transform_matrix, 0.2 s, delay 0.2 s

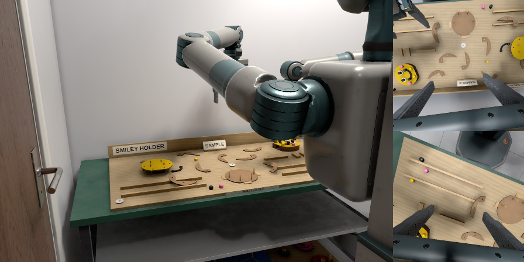R 528 -118 956, 0 0 -100, -14 99 0, 128. L 713 43 1088, 0 0 -100, 0 100 0, 128. Base. Camera -504 631 1334, 91 -32 -28, -34 -94 -1
right matrix: -0.990 -0.144 -0.001 0.528 -0.144 0.990 -0.001 -0.118 0.001 0.000 -1.000 0.956; gripper: 0.128
left matrix: -1.000 -0.001 -0.003 0.713 -0.001 1.000 0.002 0.043 0.003 0.002 -1.000 1.088; gripper: 0.128
base: 0.000 0.000 0.000

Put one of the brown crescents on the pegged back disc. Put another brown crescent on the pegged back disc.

right matrix: -0.989 -0.144 -0.018 0.527 -0.143 0.987 -0.069 -0.106 0.028 -0.066 -0.997 0.956; gripper: 0.088
left matrix: -0.993 0.121 -0.003 0.717 0.121 0.993 0.003 0.050 0.004 0.003 -1.000 1.088; gripper: 0.088
